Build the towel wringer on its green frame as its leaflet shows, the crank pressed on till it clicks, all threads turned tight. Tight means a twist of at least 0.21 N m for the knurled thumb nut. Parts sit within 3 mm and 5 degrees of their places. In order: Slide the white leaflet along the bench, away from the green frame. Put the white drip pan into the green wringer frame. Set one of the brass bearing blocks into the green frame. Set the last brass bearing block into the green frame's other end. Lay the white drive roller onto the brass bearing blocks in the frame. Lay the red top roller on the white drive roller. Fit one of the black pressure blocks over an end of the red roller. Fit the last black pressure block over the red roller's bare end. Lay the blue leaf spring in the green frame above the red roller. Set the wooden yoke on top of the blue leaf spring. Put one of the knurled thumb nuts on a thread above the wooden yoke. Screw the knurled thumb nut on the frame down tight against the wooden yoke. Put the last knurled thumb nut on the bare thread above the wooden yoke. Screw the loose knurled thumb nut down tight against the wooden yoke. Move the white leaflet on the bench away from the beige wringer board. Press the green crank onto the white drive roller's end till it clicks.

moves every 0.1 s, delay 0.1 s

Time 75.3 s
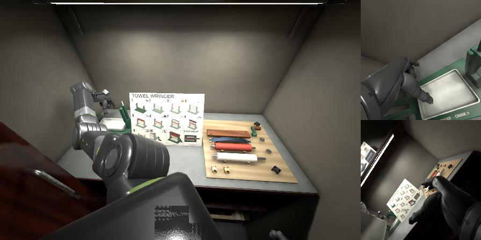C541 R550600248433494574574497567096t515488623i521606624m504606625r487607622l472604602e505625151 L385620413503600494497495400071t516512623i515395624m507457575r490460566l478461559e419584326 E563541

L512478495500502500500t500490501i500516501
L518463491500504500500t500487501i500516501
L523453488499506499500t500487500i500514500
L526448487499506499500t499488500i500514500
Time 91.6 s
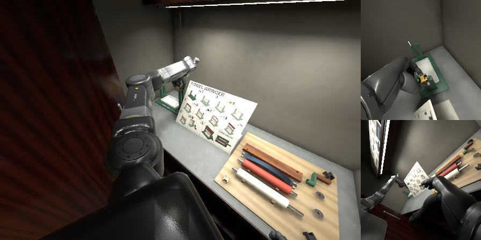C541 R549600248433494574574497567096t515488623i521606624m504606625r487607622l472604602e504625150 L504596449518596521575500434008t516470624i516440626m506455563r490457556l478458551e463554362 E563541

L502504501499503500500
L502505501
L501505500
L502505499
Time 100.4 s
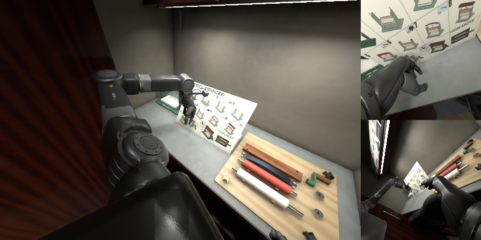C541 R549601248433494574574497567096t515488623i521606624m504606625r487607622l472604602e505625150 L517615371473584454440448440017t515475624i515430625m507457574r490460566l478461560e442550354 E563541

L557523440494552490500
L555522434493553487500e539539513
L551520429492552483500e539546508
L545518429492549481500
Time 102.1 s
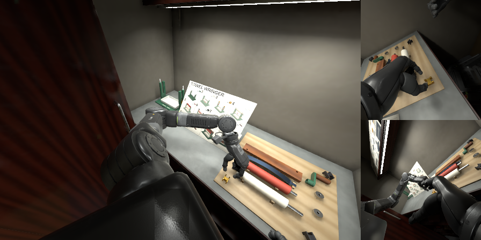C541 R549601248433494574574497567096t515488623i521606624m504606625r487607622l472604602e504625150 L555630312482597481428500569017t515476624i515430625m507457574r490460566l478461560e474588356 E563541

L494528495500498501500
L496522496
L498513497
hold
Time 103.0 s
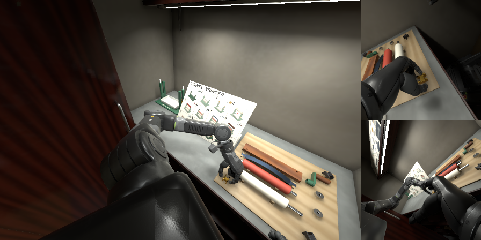C541 R549601248433494574574497567096t515488623i521606624m504606625r487607622l472604602e504625150 L553639310482596481427500568014t515473624i515432626m507457574r490460566l478461560e471591354 E563541

Lt500495500i500506500
Li500506500
Lt500496500i501506500
Lt500497499i501505499
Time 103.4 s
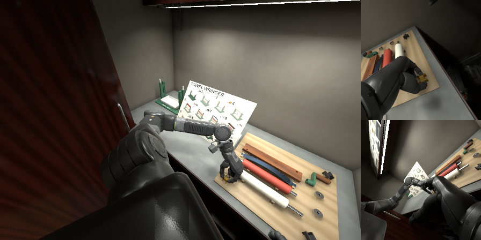C541 R549601248433494574574497567096t515488623i521606624m504606625r487607622l472604602e504625150 L553639310482596481427500568009t515470625i515436626m507457574r490460566l478461560e471591354 E563541

Lt501490497i502511496m500500498r500500498l501500498
Lt502482494i503518493m500500497r500500497
Lt502480493i503519493m500500497l501500497
L502492500t502479493i503519493m500500497r500500497
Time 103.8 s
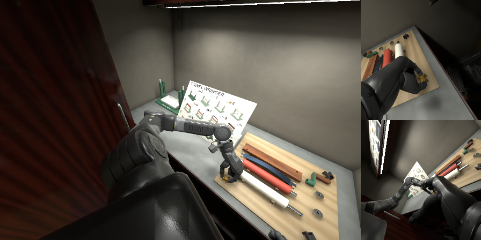C541 R549601248433494574574497567096t515488623i521606624m504606625r487607622l472604602e504625150 L553639310482596481427500568007t516469624i516438625m507456571r490460563l479461558e471591354 E563541

L502479500m500500497r500500497l501500497
L502469500m500500497
L501468499m500500497r500500497l500500498
L501477499500500500500m500500497l500500498
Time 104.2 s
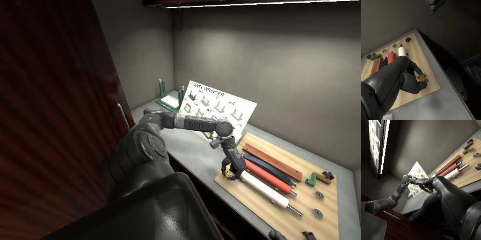C541 R549601248433494574574497567096t515488623i521606624m504606625r487607622l472604602e504625150 L553630310482596481427500568007t516469624i516438625m507456568r490460560l479461555e472588356 E563541

L501488499
Lt502480493m500500497r500499498l500499498
hold
hold
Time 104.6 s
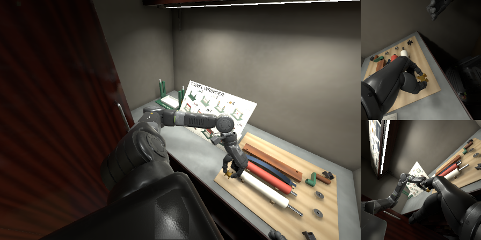C541 R549601248433494574574497567096t515488623i521606624m504606625r487607622l472604602e504625150 L553627310482597481427500568007t516469624i516438625m507456565r490459558l479460552e472587356 E563541

L507487499500495500500m500499498r499499499l500499499
L513473498500490500500
L518459498501485500500
L520454497500482500500r500499499l500499499
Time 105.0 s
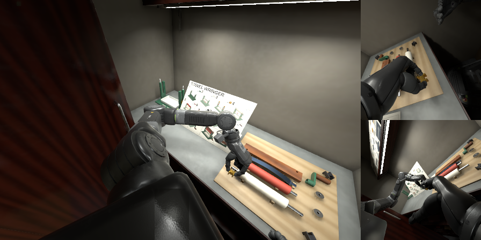C541 R549601248433494574574497567096t515488623i521606624m504606625r487607622l472604602e504625150 L557618309484597479419500559007t516469624i516438625m507455563r490459557l478459552e474585357 E563541

L522450497500481500500
L523451496500480500500
L522455496500481500500
L522459496500480500500
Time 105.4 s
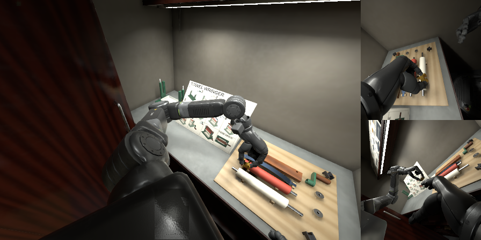C541 R549601248433494574574497567096t515488623i521606624m504606625r487607622l472604602e504625150 L566599308491597476407500536007t516469624i516438625m507455563r490458556l478458551e482581359 E563541

L522464497500481500500
L522469497500481500500
L522475496500481500500
L522480496500480500500
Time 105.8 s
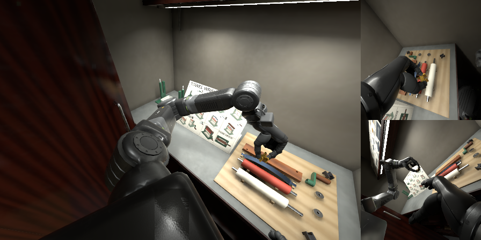C541 R549601248433494574574497567096t515488623i521606624m504606625r487607622l472604602e504625150 L574587307497597474401500510007t516469624i516438625m507455563r490458556l478458551e493578359 E563541

L522485496500480500500
L521490497500481500500
L521495496500481500500
L521498496500481500500
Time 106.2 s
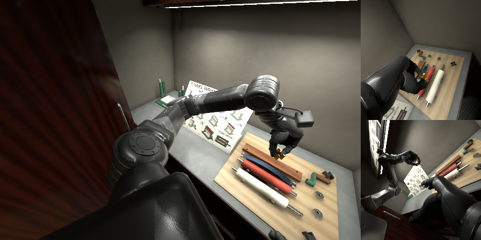C541 R549601248433494574574497567096t515488623i521606624m504606625r487607622l472604602e504625150 L582583306504597474401500483007t516469624i516438625m507455563r490458556l478458551e504576357 E563541

L521500496500481500500
L520499497501482500500
L516499497501485500500
L512499497501489500500
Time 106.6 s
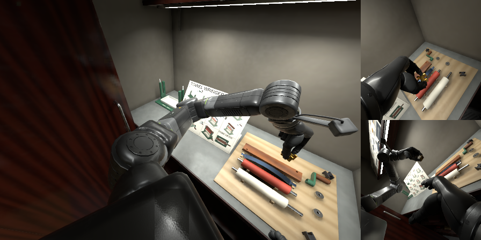C541 R549601248433494574574497567096t515488623i521606624m504606625r487607622l472604602e504625150 L590583304510597476408500460007t516469624i516438625m507455563r490458556l478458551e513576353 E563541

L507500498500494500500
hold
hold
hold
L500499500
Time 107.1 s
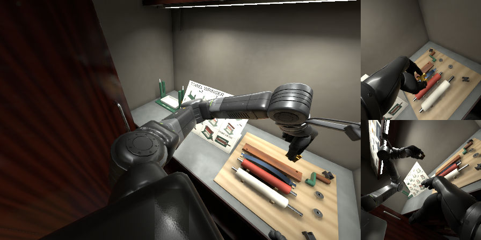C541 R549601248433494574574497567096t515488623i521606624m504606625r487607622l472604602e504625150 L592583304511597477411500455007t516469624i516438625m507455563r490458556l478458551e516576352 E563541

L500499500
L499499500
hold
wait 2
B500500499
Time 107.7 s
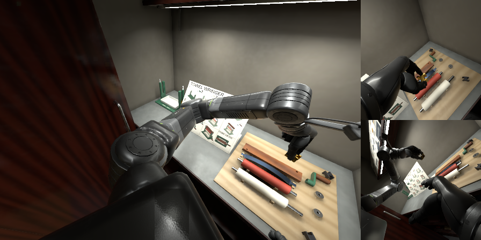C541 R549601248433494574574497567096t515488623i521606624m504606625r487607622l472604602e504625150 L591583304511597477411500455007t516469624i516438625m507455563r490458556l478458551e515576353 E563541

B497504491
B492511475
B487519457
B483526442
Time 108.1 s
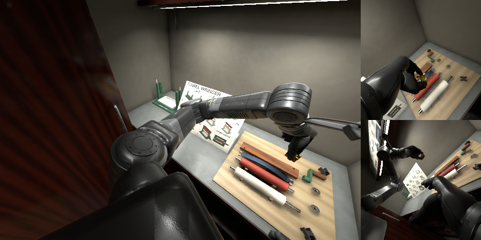C541 R549601248433493573574497567096t515488623i521606624m504606625r487607622l472604602e502625151 L591583304511597477410499455007t516469624i516438625m507455563r490458556l478458551e514576353 E563541

B481530433
L497499502 B480531430
Lt503480493r500499500 B481530433
B483526441
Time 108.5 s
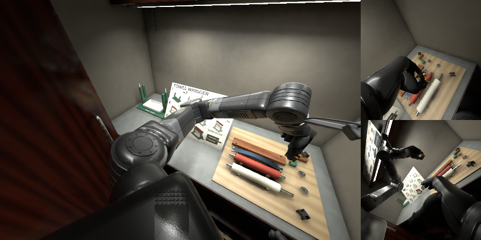C541 R549601248433494574574497567096t515488623i521606624m504606625r487607622l472604602e504625150 L591583304511597477410500455007t516469624i516438625m507455563r490458556l478458551e516576353 E563541

B487520455
B492512473
hold
hold
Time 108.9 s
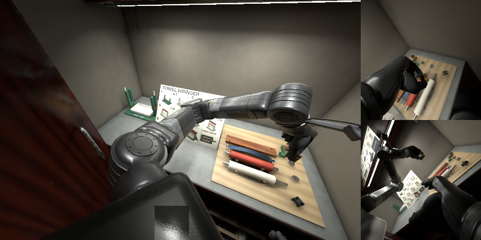C541 R550601248433494574574497567096t515488623i521606624m504606625r487607622l472604602e505625150 L592583304511597477410500455007t516469624i516438625m507455563r490457556l478458551e517576352 E563541

hold
hold
hold
hold
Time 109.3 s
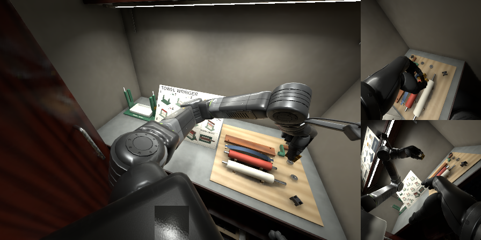C541 R549601248433494574574497567096t515488623i521606624m504606625r487607622l472604602e503625151 L591583304511597477411500455007t516469624i516438625m507455563r490457556l478458551e515576353 E563541

hold
hold
hold
B499501503
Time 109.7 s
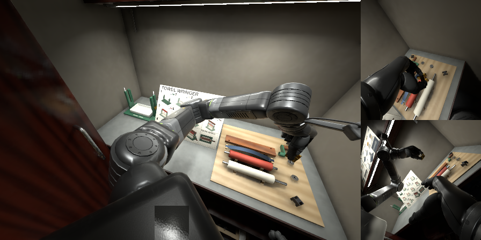C541 R549601248433494574574497567096t515488623i521606624m504606625r487607622l472604602e504625150 L591583304511597477410500455007t516469624i516438625m507455563r490457556l478458551e515576353 E563541

B496506516
B492514534
B488520548
B486522552
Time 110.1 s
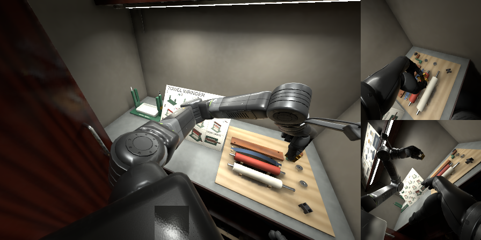C541 R549601249433493574574497567096t515488623i521606624m504606625r487607622l472604602e502625151 L591583304511597477410499455007t516469624i516438625m507455563r490457556l478458551e514576354 E563541

B488519546
B492512530
hold
hold
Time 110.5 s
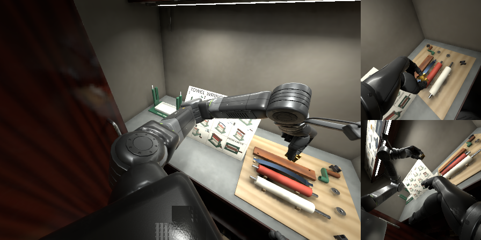C541 R550600247433494574574497567096t515488623i521606624m504606625r487607622l472604602e505624149 L592582303512597477410500455007t516469624i516438625m507455563r490457556l478458551e517576351 E563541

hold
hold
hold
hold
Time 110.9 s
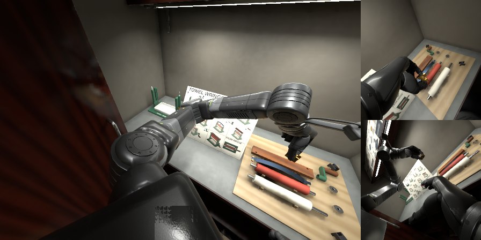C541 R549601248433494574574497567096t515488623i521606624m504606625r487607622l472604602e503625151 L591583304511597477411500455007t516469624i516438625m507455563r490457556l478458551e515576353 E563541

hold
hold
hold
hold
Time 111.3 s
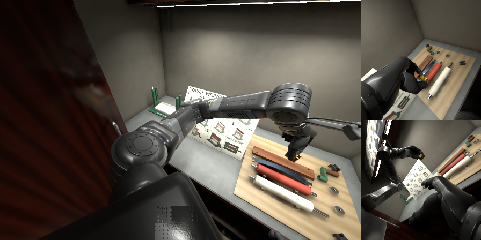C541 R549601248433494574574497567096t515488623i521606624m504606625r487607622l472604602e504625150 L591583304511597477410500455007t516469624i516438625m507455563r490457556l478458551e515576353 E563541

L503498508500497499500
L508494530498490497500
L512488564497480495500e480504508
L510484601496470493500e472505510
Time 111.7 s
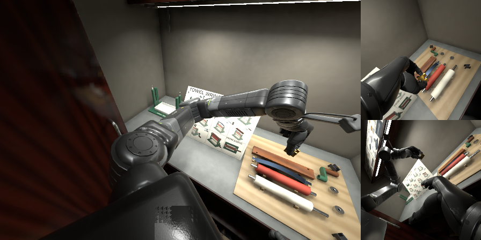C541 R549601248433494574574497567096t515488623i521606624m504606625r487607622l472604602e504625151 L594580316518596477417502444007t516469624i516438625m507455563r490457556l478458551e511576355 E563541

L499482632497461491500e463504512
L479481654498455490500e456501513
L455482659499454491500e455499511
L436484649501456493500e456497509
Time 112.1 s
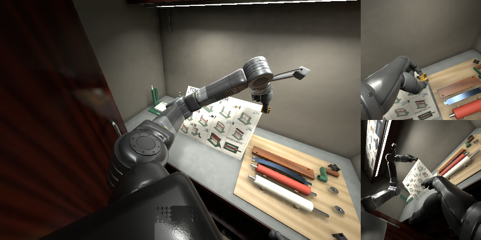C541 R549601248433494574574497567096t515488623i521606624m504606625r487607622l472604602e504625150 L589574372539591489460506408007t516469624i516438625m507455563r490457556l478458551e496577359 E563541

L427486625502461495500e461494507
L433487593503469496500e469493505
L454491555502480498500e481496502
L478495524502490500500
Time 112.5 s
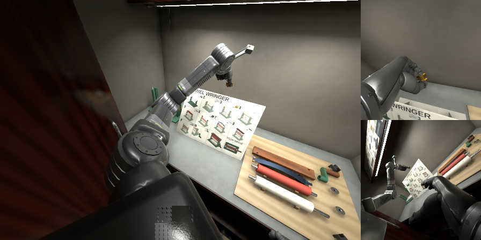C541 R549601248433494574574497567096t515488623i521606624m504606625r487607622l472604602e504624150 L564569412545589508502508400007t517469624i516438625m507455563r490457556l478458551e484575361 E563541

L495498506
hold
hold
hold
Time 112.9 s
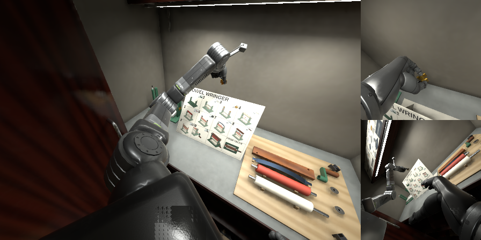C541 R549601248433494574574497567096t515488623i521606624m504606625r487607622l472604602e504624150 L562569415544589510505509401007t517469624i516438625m507455563r490457556l478458551e483575361 E563541

hold
hold
L502499498
hold
hold
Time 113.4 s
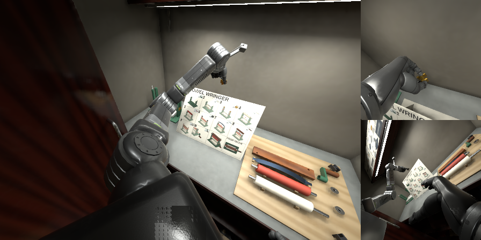C541 R549601248433494574574497567096t515488623i521606624m504606625r487607622l472604602e504625150 L563569414544589510505509401007t517469624i516438625m507455563r490457556l478458551e483575361 E563541

hold
L501498500
L496497506500498500500
L485496517499494501500e500500500
L468494531499488502500e499500500
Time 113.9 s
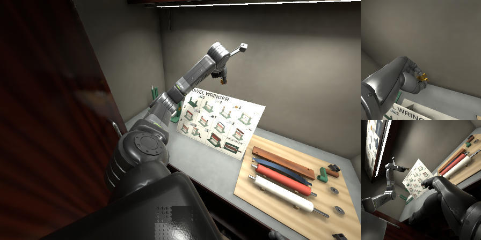C541 R549601248433494574574497567096t515488623i521606624m504606625r487607622l472604602e504625150 L562569416544589511507509401007t517469624i516438625m507455563r490457556l478458551e483574361 E563541

L450493543498483503500e498497501
L430494553498478503500e495495502
L408498559497473504500e490494502
L389505558496469504500e484495501
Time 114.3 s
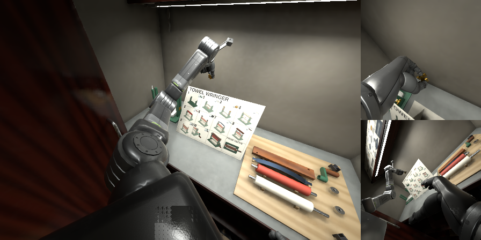C541 R549601248433494574574497567096t515488623i521606624m504606625r487607622l472604602e504625150 L539567435537591518530506405007t517469624i516438625m507455563r490457556l478458551e481573361 E563541

L379512549495468504500t501480493e479496500
L382519534495470504500e478500499
L394522520495474504500e478503497
L411522509496478503500e481505497
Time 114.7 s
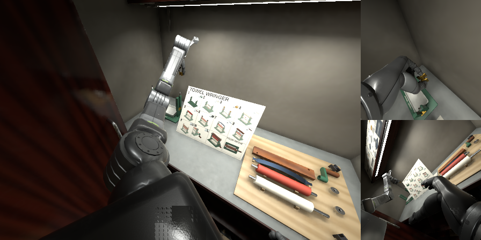C541 R549601248433494574574497567096t515488623i521606624m504606625r487607622l472604602e504625150 L493573453525594524565502424007t516469624i516438625m507455563r490457556l478458551e473572361 E563541

L428519502496483503500e484505496
L443517498497486502500e487505497
L455515496498489502500e491506498
L468511495498492502500e494506497
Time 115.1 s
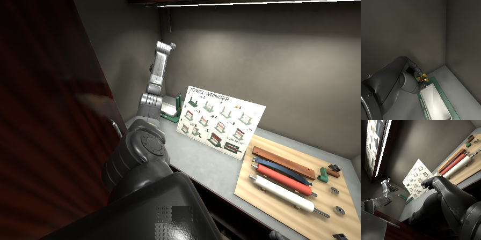C541 R549601248433494574574497567096t515488623i521606624m504606625r487607622l472604602e504624150 L465581454518596523581499441007t516469624i516438625m507455563r490457556l478458551e468575360 E563541

L479508496499495502500e496504499
L490503497499497501500
hold
L501498499
